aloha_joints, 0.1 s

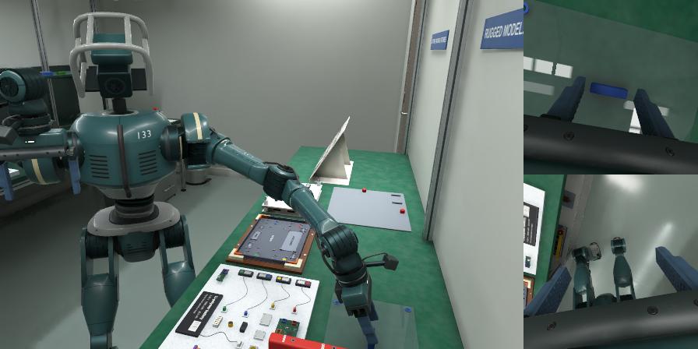R joints 130 37 -100 103 -56 97 -115, 392 -141 344, 0 0 -100, 0 -100 0, 110. L joints 71 39 -69 41 -127 72 60, 636 501 45, 23 34 -91, 82 -57 0, 64. Torso joints 366. Base. Camera 1188 72 616, -90 28 -32, 30 95 0
[1.245, 0.688, -1.206, 0.719, -2.210, 1.257, 1.039, 0.58, 2.265, 0.652, -1.750, 1.795, -0.983, 1.697, -2.011, 1.00, 0.366, 0.000, 0.000, 0.000]

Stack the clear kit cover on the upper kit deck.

[1.244, 0.683, -1.206, 0.702, -2.209, 1.248, 1.031, 0.58, 2.264, 0.652, -1.750, 1.795, -0.983, 1.697, -2.011, 1.00, 0.366, 0.000, 0.000, 0.000]
